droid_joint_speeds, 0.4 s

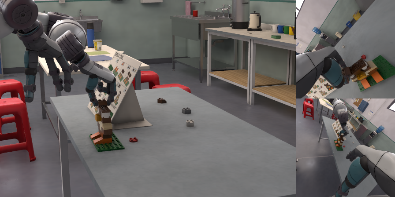R joints -16 58 61 123 -78 90 142, 384 -539 294, 1 0 -100, 66 75 0, 119, tips 21 -14 152, 30 130 154, 6 130 155. L joints 98 17 -95 112 39 -105 90, 613 -83 145, 1 27 -96, -100 -5 -2, 12, tips 19 -36 152, 23 -80 154, 8 -56 79. Torso joints 495. Base. Camera 298 -1832 554, 26 94 -22, 96 -27 -2

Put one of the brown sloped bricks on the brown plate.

[0.00, -0.01, 0.01, 0.01, 0.00, 0.01, 0.00, 0.00, 0.000, 0.000, 0.000, 0.000, 0.000, 0.000, 0.000, 0.000, 0.000, 0.02, 0.00, 0.03, 0.03, 0.03, -0.04, -0.01, 0.90, -0.013, 0.072, 0.023, -0.014, -0.074, 0.027, 0.000, 0.000, 0.000, 0.000, 0.000, 0.000, 0.000]
